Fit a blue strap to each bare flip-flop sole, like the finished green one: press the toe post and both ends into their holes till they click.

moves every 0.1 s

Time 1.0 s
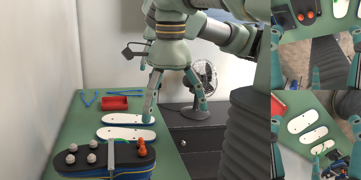C521 R515554463500600500541500409142t500418647i571541647m429541647e518505394 L515554366500600500459500591142t500582647i571459647m429459647e557499309

R502498500t500501500i499500500m501500500 L502499499
R502498504496501499500t500509500i492496500m508496500
R502499510490501498500t500512500i490494500m510494500
R501499520488499498500t500511500i491494500m509494500
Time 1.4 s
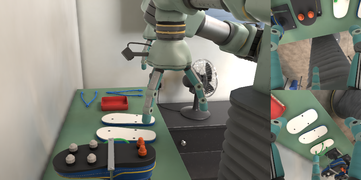C521 R515553464501600495540495408128t500428647i562536647m438536647e517504396 L515554366500600500459500591142t500582647i571459647m429459647e557499309

R501499528489495499500t500508499i491495499m509495499
R502499527494494500500t500506500i491495500m509495500
R502498518497495501500t500505500i491495500m509495500
R502498508t500506500i490494500m510494500
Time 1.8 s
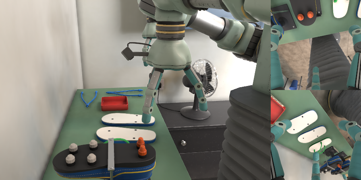C521 R515554471502599487544488411107t500436647i552530647m448530647e514497408 L515554366500600500459500591142t500582647i571459647m429459647e557499309

Rt500507500i490494500m510494500
Rt500508500i490494500m510494500
Rt500508500i490494500m510494500
Rt500508500i490494500m510494500
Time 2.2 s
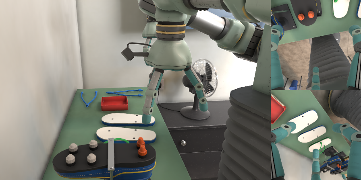C521 R515553471502599487545488412082t500446647i540523647m460523647e514497409 L515554366500600500459500591142t500582647i571459647m429459647e557499309

Rt500508500i490494500m510494500
Rt500508500i489494500m511494500
R503497499t500511500i489494500m511494500
Rt500512500i489494500m511494500
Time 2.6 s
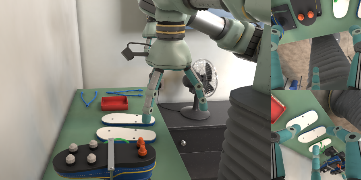C521 R515553472502599487545488411059t500455647i529517647m471517647e514497409 L515554366500600500459500591142t500582647i571459647m429459647e557499309

Rt500512500i490494500m510494500
Rt500512500i495497500m505497500
Rt500513500i496498500m504498500
Rt500504500i497498499m503498499
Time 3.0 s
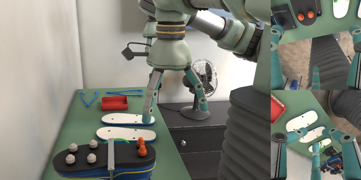C521 R515553471502599488545488411036t500471647i521512647m479512647e514496409 L515554366500600500459500591142t500582647i571459647m429459647e557499309

Rt500509497i486492494m514492494
Rt500504500i500499500m500499500 L501498500
R501496500t500509497i492495496m508495496 L501496500
R501491500t500500501i506504502m494504502e499495499 L501491500e499493501
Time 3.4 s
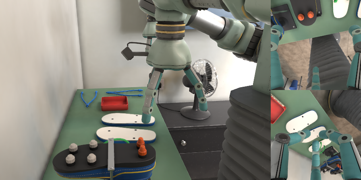C521 R515553471502599488545488411018t500480645i513507644m487507644e514496409 L515554366500600500460500591142t500582647i571459647m429459647e557499310

R501483500t500499501i505503502m495503502e499488499 L502484500e499486501
R502476499e499480499 L502476499e499478500
R502469499e500474499 L502470499e499473501
R502464499e501469499 L502464499e500469501
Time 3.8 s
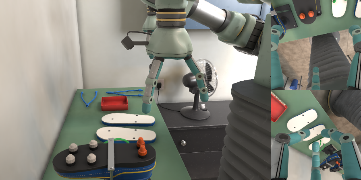C521 R515546472502599487545488411029t500477647i519511647m481511647e514491409 L515547366500600500460500591142t500582647i571459647m429459647e557494310

R502462499e501467499 L502463499e500467502
R502464500e500469499 L502464500e500468502
R502467500e500471499 L502467500e499469501
R501468500e499472499 L501468500e499471501
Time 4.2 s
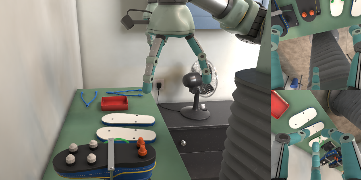C521 R515537472502599488545488411029t500477647i519511647m481511647e515480409 L515537366500600500460500591142t500582647i571459647m429459647e558483310

R501468499e499472499 L501468499e499470501
R501467499e499471499 L501467499e499470501
R502467499e499471499 L502467499e499470501
R502467499e499471499 L502467499e499470501
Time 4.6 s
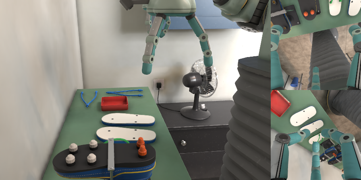C521 R515526471502599487545488411029t500477647i519511647m481511647e515471409 L515526366500600500459500591142t500582647i571459647m429459647e558474310

R502468500e499471499 L502468499e499470501
R502467500e500471499 L502468500e499470501
R502468500e499472499 L502469500e499471501
R502469499e499473499 L502469500e499471501
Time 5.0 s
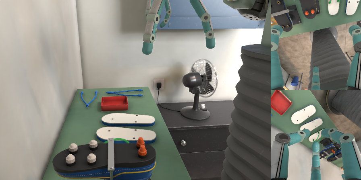C521 R515518472502599488545488411029t500477647i519511647m481511647e515461409 L515518366500600500459500591142t500582647i571459647m429459647e558464310

R502469499e499473498 L502469499e499471501
R502470499e499474498 L502470499e499472501
R502471499e499475499 L502471499e499473501
R502474499e498477499 L502474499e498476500
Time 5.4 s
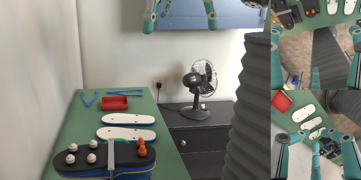C521 R515509471502599487545488411029t500477647i519511647m481511647e515452409 L515509366500600500460500591142t500582647i571459647m429459647e558455310

R501479500e497482499 L502480499e498480500
R501486500e497489499 L502487499e498487500
hold
hold
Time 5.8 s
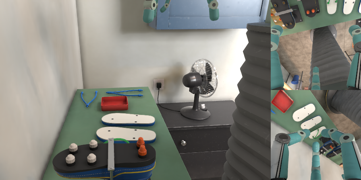C521 R515504472502599488545488412029t500477647i519511647m481511647e514447409 L515504366500600500459500591142t500582647i571459647m429459647e557450309

hold
hold
R502497499 L502497500
hold
hold
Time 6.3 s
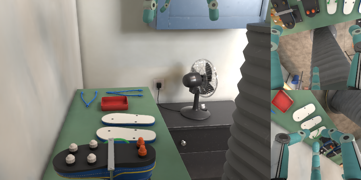C521 R515504472502599487545488411029t500477647i519511647m481511647e514447409 L515505366500600500459500591142t500582647i571459647m429459647e557450309

B500496503
B500487509
B500474519
B500462528
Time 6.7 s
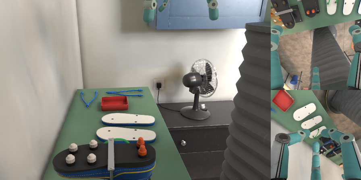C521 R512503471502599488547489412029t500477647i519511647m481511647e512447411 L515504366500600501457499590142t500582647i571459647m429459647e557450312

B500452535
B501446539
B501443541
B501445540
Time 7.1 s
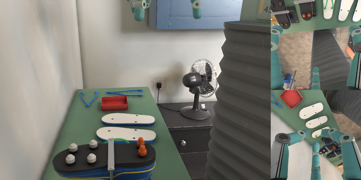C521 R498504479503599488555488417029t500477647i519511647m481511647e502447417 L509504374500600500450500586142t500582647i571459647m429459647e557450324

B500450536
B500459530
B500470523
B500483513
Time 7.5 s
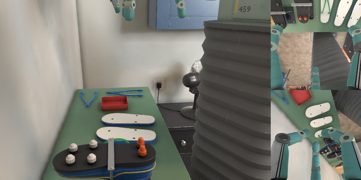C521 R481504484505599488562488423029t500477647i519511647m481511647e494447421 L503504380500600500441500581142t500582647i571459647m429459647e557450333

hold
hold
hold
hold
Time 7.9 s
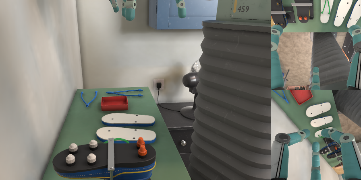C521 R480503483505599488563488423029t500477647i519511647m481511647e493447422 L503504380500600500440500580142t500582647i571459647m429459647e557450334

hold
hold
hold
hold
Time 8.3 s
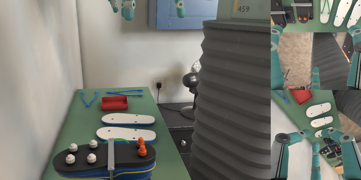C521 R479504484505599488563488424029t500477647i519511647m481511647e492447423 L502504381500600500440500580142t500582647i571459647m429459647e556450335

hold
hold
hold
hold
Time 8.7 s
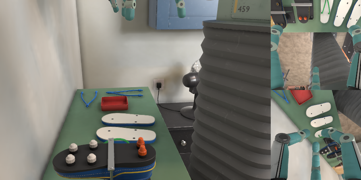C521 R480504483505599488563488424029t500477647i519511647m481511647e492447422 L503504380500600500440500580142t500582647i571459647m429459647e556450335

hold
hold
R502499500
R504499501501500499500
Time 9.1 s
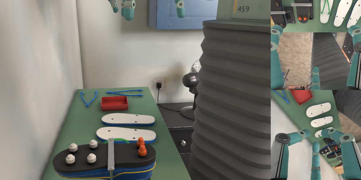C521 R479504484505599488563488424029t500477647i519511647m481511647e492447423 L502504381500600500440500580142t500582647i571459647m429459647e556450335

R506500503503501497500
R507501506505501495500
R508503509508502493500
R510504512510502491500e496519494
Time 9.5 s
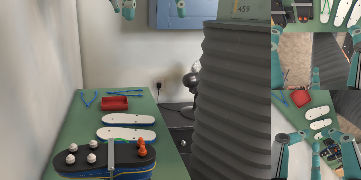C521 R481504485509599492562489422029t500477647i519511647m481511647e492449422 L503504380500600500440500580142t500582647i571459647m429459647e556450335

R512505515512502489500e495523493
R514504517514502488500e495526493
R516503520517503486500e494531493
R517502522519503484500e494536492
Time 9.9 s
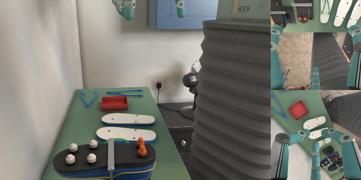C521 R484506490520598505559492420029t500477647i519511647m481511647e490456420 L502504381500600500440500580142t500582647i571459647m429459647e556450335

R518500525522503483500e494541492
R517498527524503481500e495544491
R517494529527503480500e495548494
R516490530530503480500e497551494
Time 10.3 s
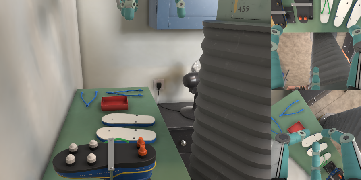C521 R490506499538588527556501417029t500477647i519511647m481511647e488468418 L503504380500600500440500580142t500582647i571459647m429459647e556450335

R514485530533502479500e499555494
R511481529535500479500e502559494
R507476527538499478500e504563497
R502472525540497477500e506566500
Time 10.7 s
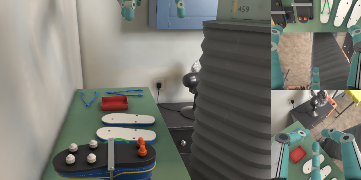C521 R493502508554568550556516419029t500477647i519511647m481511647e488485417 L502504380500600500440500580142t500582647i571459647m429459647e556450335

R495469521542495477500e510568501
R488467517543493477500e513570504
R480466511544490477500e517572507
R472467506544487477500e520573511
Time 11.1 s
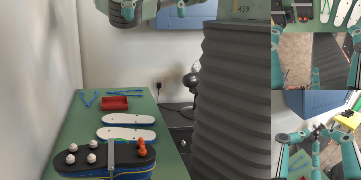C521 R491490516562520576567537436029t500477647i519511647m481511647e491505418 L502504380500600500440500580142t500582647i571459647m429459647e556450335

R464470500545483476500e525573514
R456476495544480476500e529573518
R448484491543476476500e532572523
R443494490540471477500e535571529
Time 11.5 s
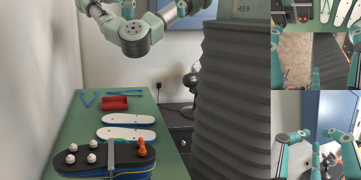C521 R478481515545468583586541469029t500477647i519511647m481511647e499527422 L503504380500600500440500580142t500582647i571459647m429459647e556450335

R439504491537467477500e538570535
R437515493533463478500e541567542
R436526496528459478500e543563548
R437538499521456477500e546558553
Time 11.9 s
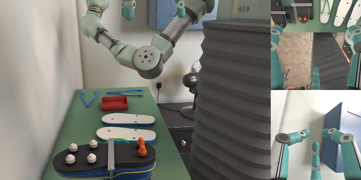C521 R457482512505432573596523515029t500477647i519511647m481511647e510548434 L503504380500600500440500580142t500582647i571459647m429459647e556450335

R441548501515455475500e548552557
R445558502509454473500e550546561
R451567502503455471500e551540563
R458577503498457469500e552533565 L502499499
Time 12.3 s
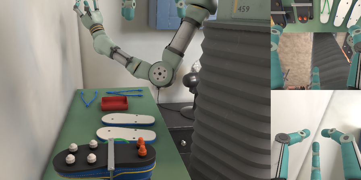C521 R437498512455428553580494559029t500477647i519511647m481511647e525563452 L503504381500600500440500580142t500582647i571459647m429459647e556450335

R465585505493461466500
R473591507490465464500
R481594509488470461500
R487595511488474459500
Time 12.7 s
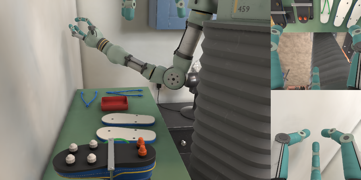C521 R426526513416455532546476586029t500477647i519511647m481511647e540570472 L503504380500600500440500580142t500582647i571459647m429459647e556450335

R493593514489478458500e533497569
R496588516491482458500e524490569
R500582518493485458500e515485568
R503575519496487458500e506479566
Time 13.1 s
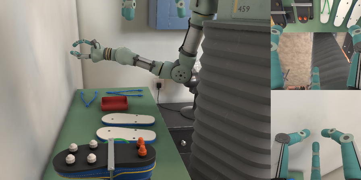C521 R423555517401498515515472595029t500477647i519511647m481511647e549569493 L503504380500600500440500580142t500582647i571459647m429459647e556450335

R506567519498487458500e498475563
R509559518501487459500e492471560
R513550518503486460500e487468556
R517542518505486462500e484465553
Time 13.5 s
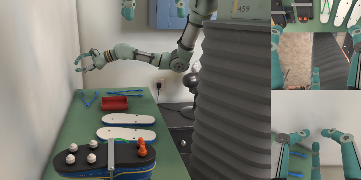C521 R424576522408540502489471595029t500477647i519511647m481511647e548561511 L502504380500600500440500580142t500582647i571459647m429459647e556450335

R521534518506486463500e481463549
R525528519506486465500e480462545
R527521519506486466500e479461540
R529515519507486468500e479461536
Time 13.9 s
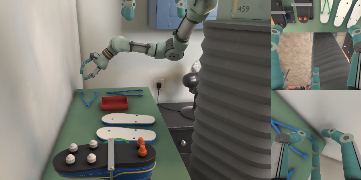C521 R430586527426567494468473591029t500477647i519511647m481511647e544550526 L503504380500600500440500580142t500582647i571459647m429459647e556450334

R530508519507487469500e478461532
R531503520507487471500e479462528
R531499519507488473500e479464524
R529495518506489475500e480465521
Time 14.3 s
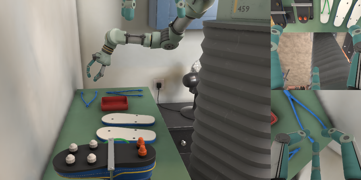C521 R439591533452587492448479583029t500477647i519511647m481511647e538539535 L502504380500600500440500580142t500582647i571459647m429459647e556450334

R528492518506490477500e480467518
R526489517506490479500e481469515
R524488516505491481500e482472512
R521487514505491483500e483474509
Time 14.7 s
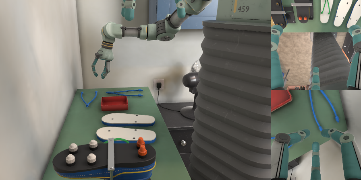C521 R449589539478597495434489574029t500477647i519511647m481511647e533529540 L503504380500600500440500580142t500582647i571459647m429459647e556450334

R519487513504492485500e484477507
R516487511504493487500e485479506
R514488510503494489500e487483504
R512489508503495491500
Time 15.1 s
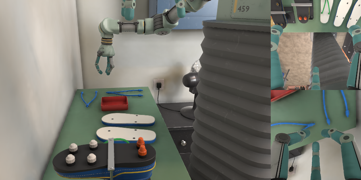C521 R454585543492600498427496569029t500477647i519511647m481511647e530523543 L503504380500600500440500580142t500582647i571459647m429459647e556450334

R510490506502497492500
R508492504502497494500
R506494502
hold
